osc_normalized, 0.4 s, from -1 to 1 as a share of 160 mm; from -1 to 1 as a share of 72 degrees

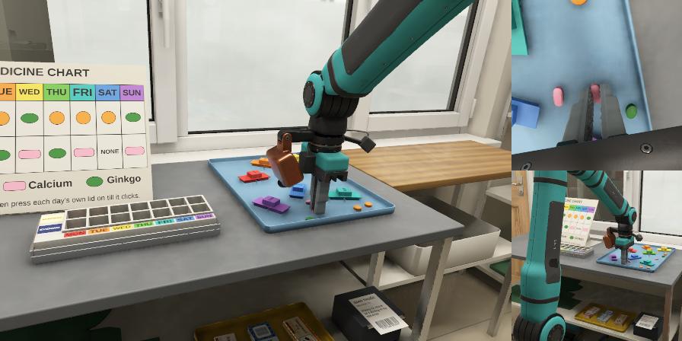R 629 -130 19, 0 0 -100, -98 19 0, 10. Camera 109 324 331, 81 -48 -34, -49 -87 5

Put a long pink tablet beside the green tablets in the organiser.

[-0.002, -0.002, 0.082, 0.000, 0.000, 0.000, 0.87]
